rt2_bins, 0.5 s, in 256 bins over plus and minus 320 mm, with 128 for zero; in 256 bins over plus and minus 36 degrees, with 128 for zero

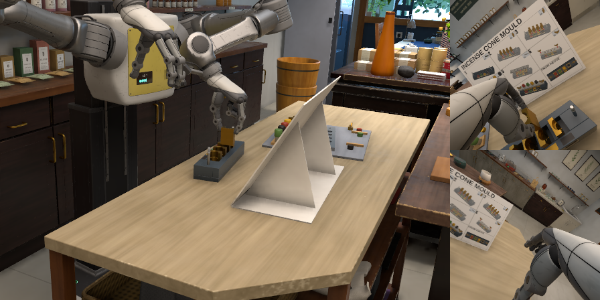R 561 -451 1144, 0 0 -100, 100 0 0, 104, tips 9 -10 133, 25 112 135, 6 113 135, -11 113 131. L 531 -133 960, -1 0 -100, -95 -30 1, 18, tips 15 -26 134, 17 -73 135, 7 -49 68, -11 -47 60. Base. Camera 1300 -1254 1337, -54 78 -31, 81 58 4

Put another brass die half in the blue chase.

0 128 128 128 128 128 128 0 128 128 128 128 128 128 128 128 128 128 128 128 126 109 118 129 128 132 248 128 128 128 128 128 128 128 128 128 128 128 128 128 128 128
